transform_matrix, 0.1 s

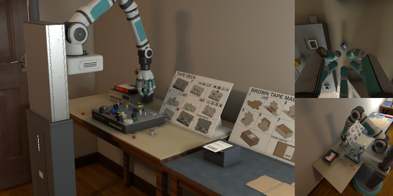R 540 27 917, 0 0 -100, 53 -85 0, 32, tips 0 -24 146, 23 -8 147, 14 19 146, -14 19 147, -23 -7 146. Base. Camera -816 -1682 1484, 60 75 -26, 78 -63 0
matrix: 0.849 0.529 -0.002 0.540 0.529 -0.849 -0.003 0.027 -0.004 0.001 -1.000 0.917; gripper: 0.032; thumb: 0.000 -0.024 0.146; index: 0.023 -0.008 0.147; middle: 0.014 0.019 0.146; ring: -0.014 0.019 0.147; little: -0.023 -0.007 0.146
base: 0.000 0.000 0.000

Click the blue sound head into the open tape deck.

matrix: 0.838 0.545 0.000 0.540 0.545 -0.838 0.002 0.027 0.001 -0.002 -1.000 0.910; index: 0.022 -0.008 0.147; middle: 0.015 0.019 0.147; ring: -0.014 0.020 0.147
